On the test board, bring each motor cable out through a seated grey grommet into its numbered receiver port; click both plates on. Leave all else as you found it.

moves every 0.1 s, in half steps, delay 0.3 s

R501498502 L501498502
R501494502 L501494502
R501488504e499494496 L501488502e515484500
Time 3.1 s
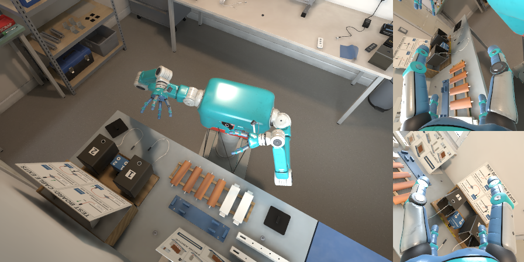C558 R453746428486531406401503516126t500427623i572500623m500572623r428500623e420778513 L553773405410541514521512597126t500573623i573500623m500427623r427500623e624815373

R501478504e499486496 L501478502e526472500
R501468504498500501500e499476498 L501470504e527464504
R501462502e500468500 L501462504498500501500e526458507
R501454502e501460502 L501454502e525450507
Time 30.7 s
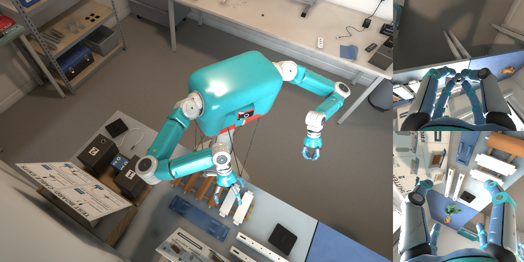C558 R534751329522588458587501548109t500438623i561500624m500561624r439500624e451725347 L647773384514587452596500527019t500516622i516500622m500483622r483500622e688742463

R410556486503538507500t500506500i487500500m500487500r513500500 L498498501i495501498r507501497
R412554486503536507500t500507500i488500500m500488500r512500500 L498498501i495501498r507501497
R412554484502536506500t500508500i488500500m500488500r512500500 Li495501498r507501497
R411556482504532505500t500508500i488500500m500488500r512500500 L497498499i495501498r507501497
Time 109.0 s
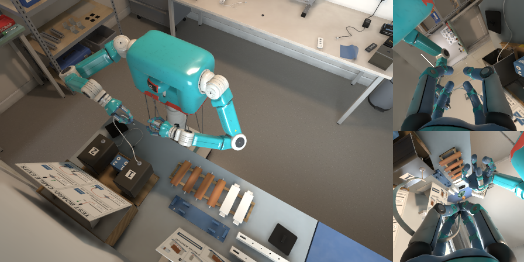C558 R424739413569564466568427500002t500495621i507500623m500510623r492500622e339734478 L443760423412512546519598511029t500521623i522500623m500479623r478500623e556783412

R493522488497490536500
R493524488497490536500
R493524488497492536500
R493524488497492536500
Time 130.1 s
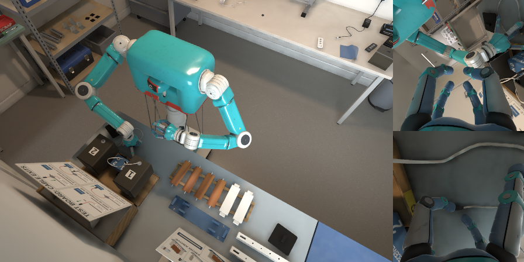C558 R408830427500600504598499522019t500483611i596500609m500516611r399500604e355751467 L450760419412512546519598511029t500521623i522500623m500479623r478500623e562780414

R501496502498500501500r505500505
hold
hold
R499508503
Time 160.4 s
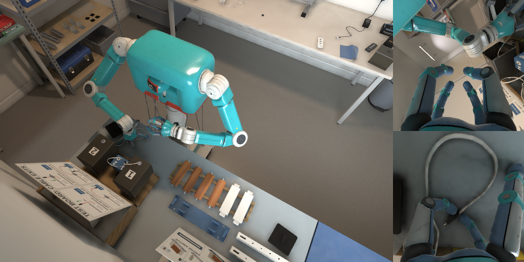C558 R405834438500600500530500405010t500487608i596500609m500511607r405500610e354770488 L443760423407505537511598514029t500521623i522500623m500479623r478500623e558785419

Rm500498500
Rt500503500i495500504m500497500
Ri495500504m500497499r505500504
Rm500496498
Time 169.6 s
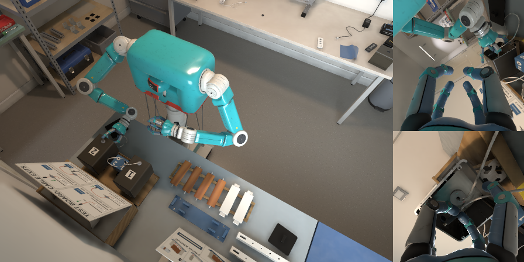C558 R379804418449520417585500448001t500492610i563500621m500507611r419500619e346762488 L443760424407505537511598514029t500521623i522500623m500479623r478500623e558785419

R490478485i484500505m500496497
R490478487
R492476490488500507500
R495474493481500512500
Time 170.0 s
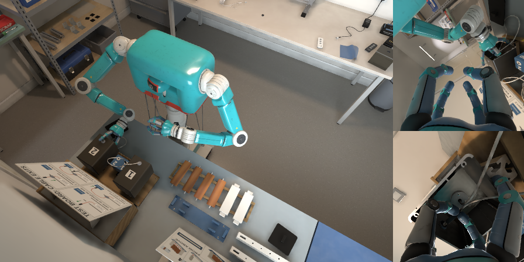C558 R377803415449521417585500448001t500492610i576500618m500508611r419500619e345760487 L443760423407505537511598514029t500521623i522500623m500479623r478500623e558785419

R496474495476500514500
R496474495474500515500
R493472494474500515500m500497497
R492468490476500514500i483500508m500496497e504498490
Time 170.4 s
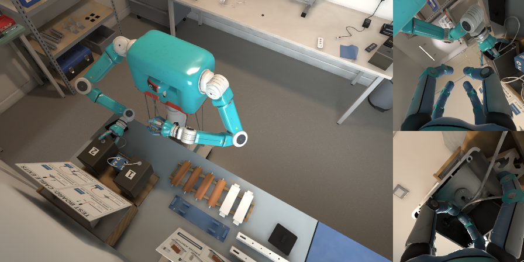C558 R377801415449515415585500448001t500492610i584500614m500508611r419500619e345760487 L443760423407505537511598514029t500521623i522500623m500479623r478500623e558785419

R491466489477500513500
R490462487477500513500
R490462485479502513500e502502499
R489464483
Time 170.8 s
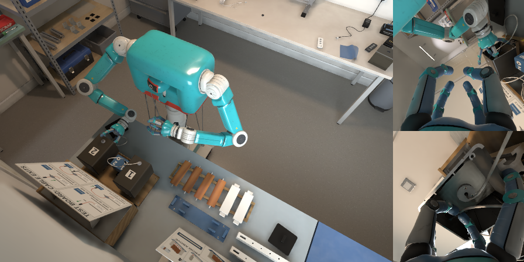C558 R378800416449503414586499449003t500492611i589500612m500509611r419500619e347762487 L443760423407505537511598514029t500521623i522500623m500479623r478500623e558785419

R488466481484502509500
hold
R488466481486500508500
hold
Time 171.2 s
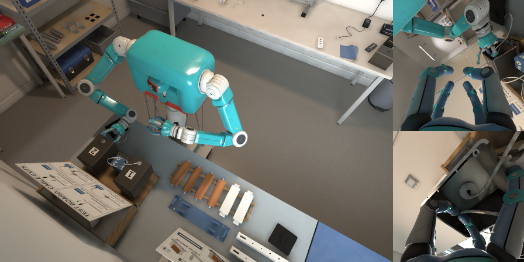C558 R378798417449498414586499449004t500492611i593500609m500509611r419500619e347763488 L443760423407505537511598514029t500521623i522500623m500479623r478500623e558785419

hold
hold
hold
hold
hold
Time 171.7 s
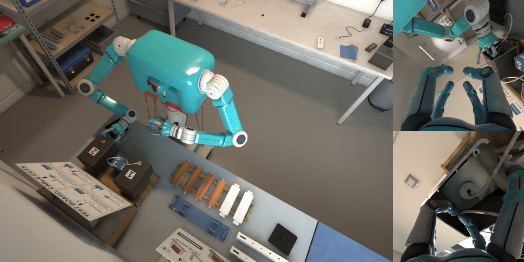C558 R378798417449498414586499449004t500492611i594500609m500509611r419500619e347763488 L443760423407505537511598514029t500521623i522500623m500479623r478500623e558785419

R490476487488502507500
R494484491490502508500e505510507
R497492497494502507500e505516513
R499498503495502504500e507516512
R502504506497502503500e507514508
R506506509499502503500i482500508m500494496e509514505
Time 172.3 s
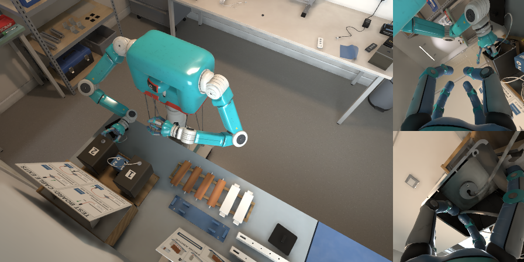C558 R378799417449498414586499449004t500492611i592500610m500509611r419500619e348765489 L443760423407505537511598514029t500521623i522500623m500479623r478500623e558785419

R508506514t500504497i486500506e508516510
R509506518i492500503m500493496e509518516
R512506519i496500502m499493496e508518520
R513506521501500502500i498500500m499494496e508518520
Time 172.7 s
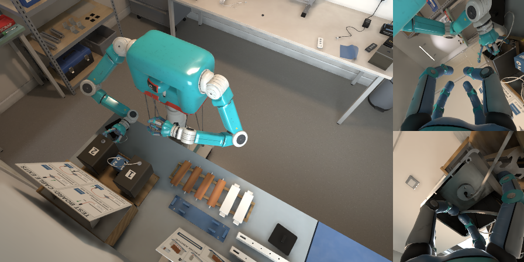C558 R379801418448498415585500448004t500492611i582500616m500509611r419500619e349768492 L443761423407505537511598514029t500521623i522500623m500479623r478500623e558785419

R513506521t500503498i489500503m499495497e507518523
R512508523e509520527
R513506527e508522531
R514504529
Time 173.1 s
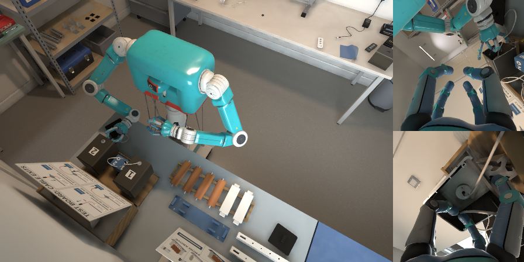C558 R381803422447497415585500447004t500492611i576500618m500509611r419500619e351771496 L443760423407505537511598514029t500521623i522500623m500479623r478500623e558785419

R508502520
R503498507
hold
hold
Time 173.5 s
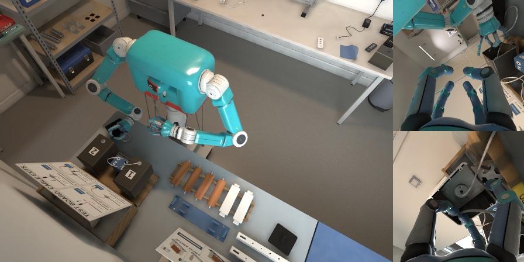C558 R384804427447497415585500447004t500492611i567500621m500509611r419500619e352776501 L443761423407505537511598514029t500521623i522500623m500479623r478500623e558785419

R500498500
hold
hold
R500498500
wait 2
R505496502506504493500
R509496507513506484500
R515496509517508478500
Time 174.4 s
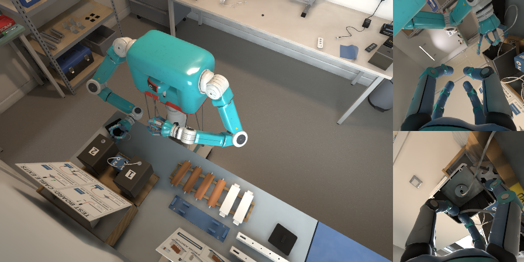C558 R384805428447497415585501447004t500492611i566500621m500509611r419500619e352776502 L443760423407505537511598514029t500521623i522500623m500479623r478500623e558785419

R516496513520512475500e511514517
R516496513521514472500e519522525
R515496511521512472500e518520519
R515496511521512472500e516514507
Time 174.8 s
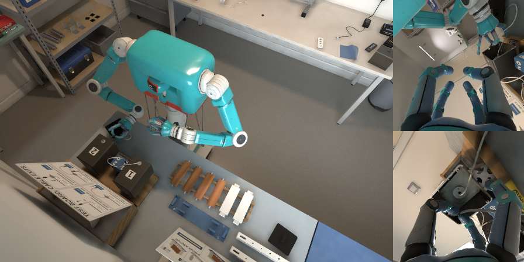C558 R386805429444512418582496443004t500492611i566500621m500509611r419500619e354778504 L443760423407505537511598514029t500521623i522500623m500479623r478500623e558785419

R515496511521512472500e514512498
R515496511521512472500e516512496
R516496513521512472500e517512495
R515496511521512472500
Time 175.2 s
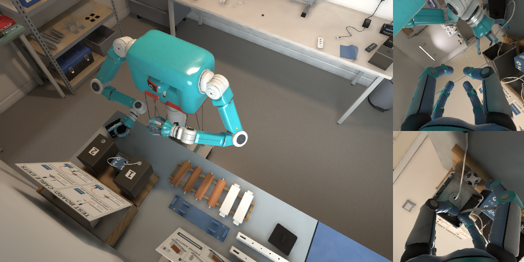C558 R389805432441534426576490435004t500492611i566500621m500509611r419500619e357780506 L443760423407505537511598514029t500521623i522500623m500479623r478500623e558785419

R515500509521512472500
R516506507521512472500
R515512505521512472500
R514516503521512472500
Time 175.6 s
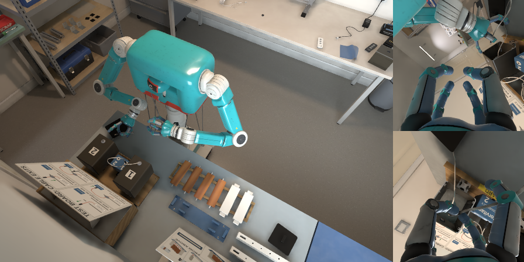C558 R392805434445557439567486427004t500492611i566500621m500509611r419500619e360783505 L443760423407505537511598514029t500521623i522500623m500479623r478500623e558785419

R514518503523512471500
R514516503523512471500
R514516503522512474500e514504486
R513516501521512472500e512502487
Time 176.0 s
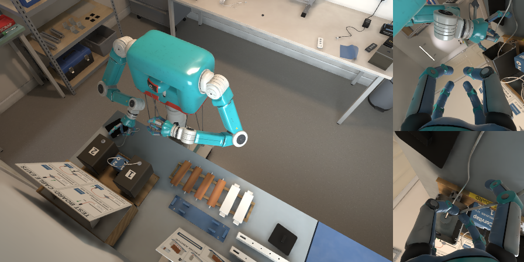C558 R395808436454576454557485419004t500492611i566500621m500509611r419500619e365786505 L443760423407505537511598514029t500521623i522500623m500479623r478500623e558785419

R513518501521512472500
R514518503521512472500
R514518503521512472500
R513518501521512472500
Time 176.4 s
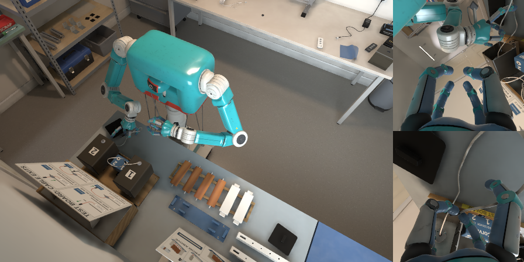C558 R399813436469590471547489413004t500492611i566500621m500509611r419500619e369788502 L443760423407505537511598514029t500521623i522500623m500479623r478500623e558785419

R513518501522512474500e509502490
R512520504519510477500e494494490
R509522501514508481500e484490493
R504526500506506489500e480490497
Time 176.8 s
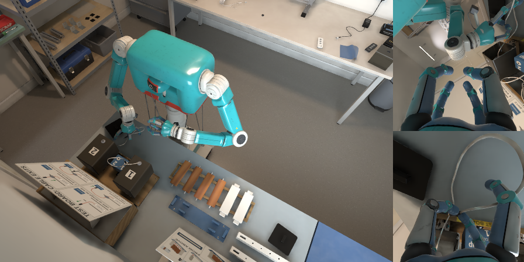C558 R402817437487598489537494407004t500492611i566500621m500509611r419500619e375790501 L443760423407505537511598514029t500521623i522500623m500479623r478500623e558785419

R501528502503502497500e477490501
R499530503e486496503
R498526501
R500516500
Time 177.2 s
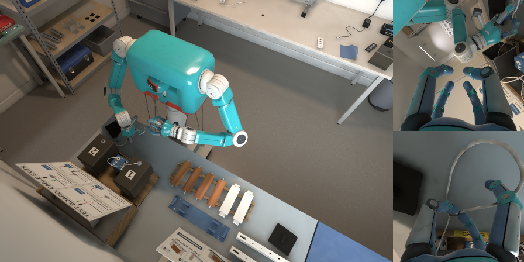C558 R404823437500600500531500405004t500492611i566500621m500509611r419500619e372788499 L443760423407505537511598514029t500521623i522500623m500479623r478500623e558785419

hold
hold
hold
hold
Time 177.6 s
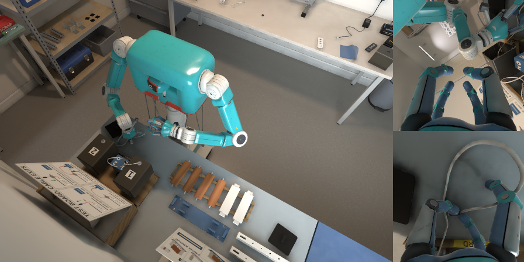C558 R404829438500600501531501405004t500492611i566500621m500509611r419500619e371788500 L443760423407505537511598514029t500521623i522500623m500479623r478500623e558785419

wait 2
Rt500501500i513500498m500499499r485500490
Rt500502498i527500490m500496497r487500492
Ri522500493r493500496
Ri510500496r501500501
Ri500500501r502500502
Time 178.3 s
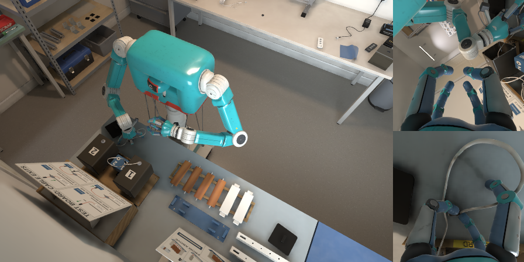C558 R404829437500600500531500405004t500492611i568500621m500509611r417500618e371788500 L443760423407505537511598514029t500521623i522500623m500479623r478500623e558785419

Ri496500503
hold
hold
hold
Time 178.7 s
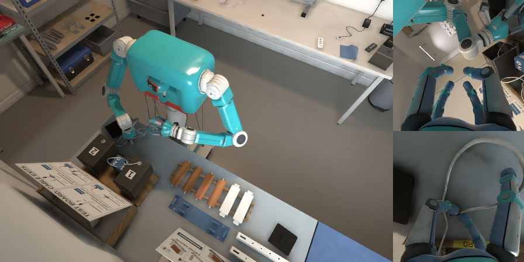C558 R404829437500600500531500405004t500492611i588500615m500509611r409500613e371788500 L443760423407505537511598514029t500521623i522500623m500479623r478500623e558785419

R501504502
R501510502
R501512502
R500510500
R500508500
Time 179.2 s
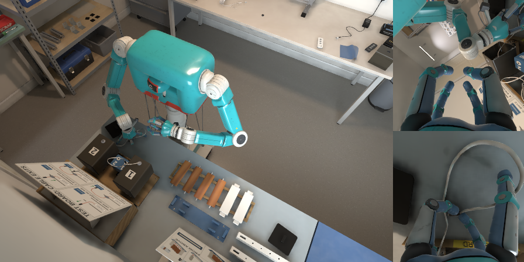C558 R404829437500600500531500405004t500492611i586500617m500509611r410500614e371788500 L443760423407505537511598514029t500521623i522500623m500479623r478500623e558785419

R501508502
Rt500503499i498500501m500495498r501500500
Rt500503498i496500502m500494497r502500501
Rt500504498i495500503m500493496r502500502
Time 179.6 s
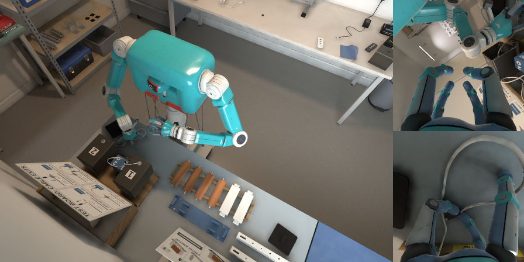C558 R404832437500600500531500405003t500492610i586500616m500509611r410500614e371788501 L443760423407505537511598514029t500521623i522500623m500479623r478500623e558785419

Ri494500503m500493495r502500502
R500498500500500500500t500505497m500492495r503500502
hold
Ri494500503
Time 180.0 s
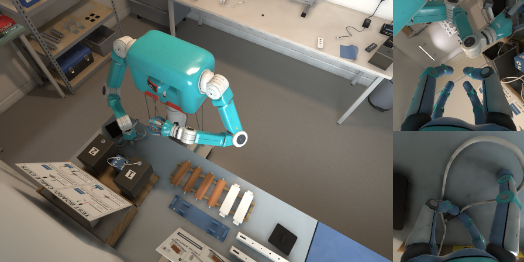C558 R404832437501600500531500405002t500492611i587500616m500508611r412500615e371788501 L443760423407505537511598514029t500521623i522500623m500479623r478500623e558785419

R501500502
R500498500
hold
hold
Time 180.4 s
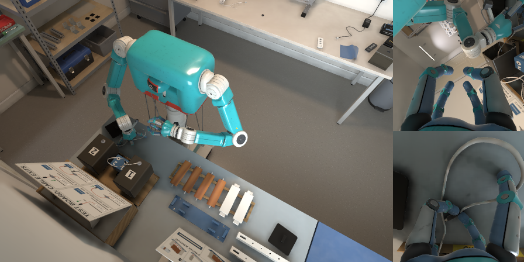C558 R404832437501600500531500405002t500492611i584500617m500508611r414500616e371788501 L443760423407505537511598514029t500521623i522500623m500479623r478500623e558785419

hold
Ri498500501r499500500
Rt500504497i499500501m500494495r498500499
Rt500500499i504500498m500499498r492500494
Rt500495500i509500494m500505500r496500497
Rt500494500i507500496m500506500r492500493
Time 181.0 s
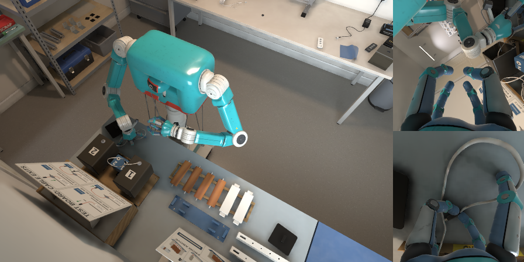C558 R404831437501600500531500405002t500492611i583500617m500508611r414500617e371788501 L443760423407505537511598514029t500521623i522500623m500479623r478500623e558785419

Rt500494501i508500494m500507501r494500495
Ri506500496m500504501
Rt500499500i505500496
hold
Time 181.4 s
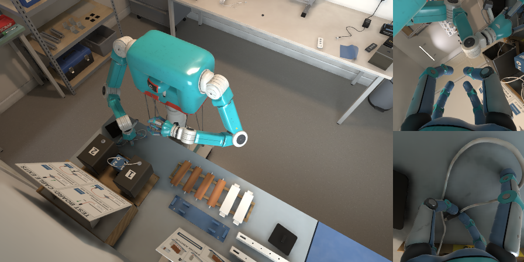C558 R404832437501600501531500405009t500488611i590500613m500511610r409500613e371788501 L443760423407505537511598514029t500521623i522500623m500479623r478500623e558785419

Ri501500499
hold
R503500501
R506504504
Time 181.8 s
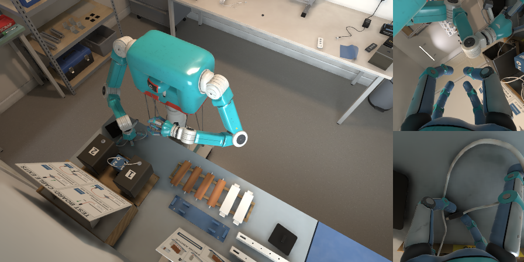C558 R404832437501600500531500405016t500485611i596500608m500515611r404500609e371788501 L443760423407505537511598514029t500521623i522500623m500479623r478500623e558785419

R507504506
R506502504
R507500501
R507500501
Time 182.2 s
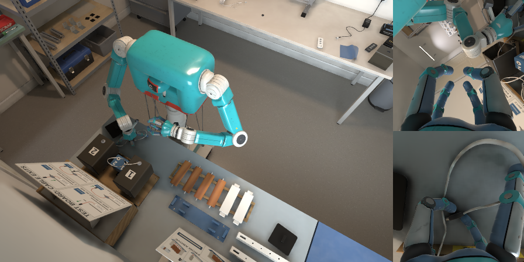C558 R405832438501600500531500405015t500486611i596500609m500515611r404500609e371788501 L443760423407505537511598514029t500521623i522500623m500479623r478500623e558785419

R505500502
Rm500500501
hold
Rt500500501
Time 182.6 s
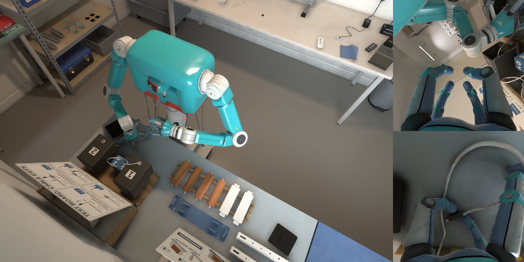C558 R406833438501600500531500405015t500486611i596500609m500514611r404500609e372789501 L443760423407505537511598514029t500521623i522500623m500479623r478500623e558785419

Rm500500501
Rt500504501m500496501
Rt500505500
Rm500495500
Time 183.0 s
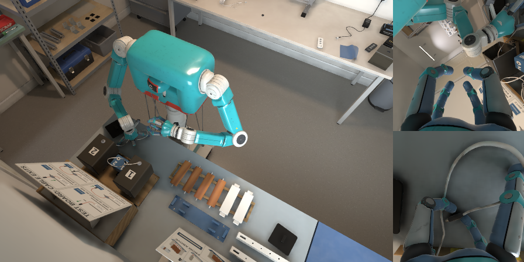C558 R406833438501600500531500405014t500486611i596500609m500514611r404500609e372789501 L443760423407505537511598514029t500521623i522500623m500479623r478500623e558785419

Rt500505500m500495500
Rt500501500m500499500
R499498503t500502499i499500501m500496498r501500501
Rt500505497i495500504m500492495r503500503
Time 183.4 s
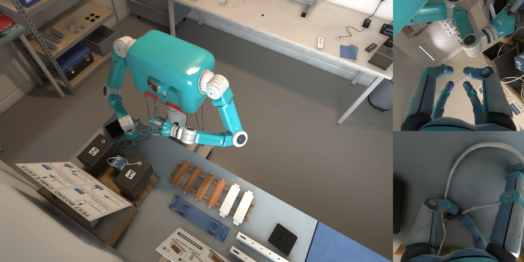C558 R406833438501600500531500405006t500490611i596500609m500510611r404500609e372789501 L443760423407505537511598514029t500521623i522500623m500479623r478500623e558785419

R500500500t500506496m500490494r506500505
Rt500504497i495500504m500494496r507500505
Rt500503498i495500504m500495497r506500505
Rt500504497i495500504m500494496r505500504
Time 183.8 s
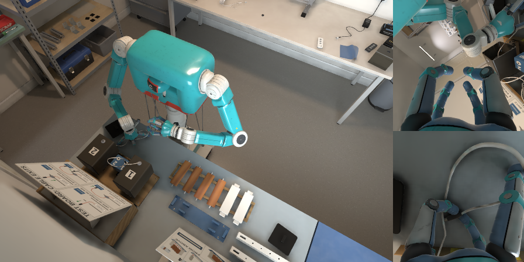C558 R406833438501600500531500405004t500491611i595500609m500509611r404500609e372789501 L443760423407505537511598514029t500521623i522500623m500479623r478500623e558785419

Ri495500504m500493496r505500504
Rt500505497i495500504m500492495r506500504
Rt500506496i495500504m500492494r507500505
Rr506500504
